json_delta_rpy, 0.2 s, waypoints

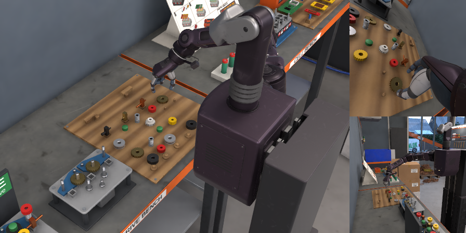R 512 -341 941, 0 0 -100, 60 80 0, 32, tips 12 8 105, 13 70 105, 5 37 63, -9 34 55, -18 33 50. Base. Camera -275 717 1990, 42 -61 -67, -81 -59 3

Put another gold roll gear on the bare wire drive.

{"arm": {"position": {"x": 0.5, "y": -0.2, "z": -9.5}, "rotation": {"roll": -0.3, "pitch": -0.2, "yaw": 0.0}, "thumb": {"thumb_x": 0.1, "thumb_y": -0.4, "thumb_z": 0.0}, "index": {"index_x": -0.1, "index_y": -0.2, "index_z": 0.0}, "middle": {"middle_x": 0.0, "middle_y": 0.0, "middle_z": 0.1}, "ring": {"ring_x": 0.0, "ring_y": 0.0, "ring_z": 0.1}, "little": {"little_x": 0.2, "little_y": 0.0, "little_z": 0.1}}}
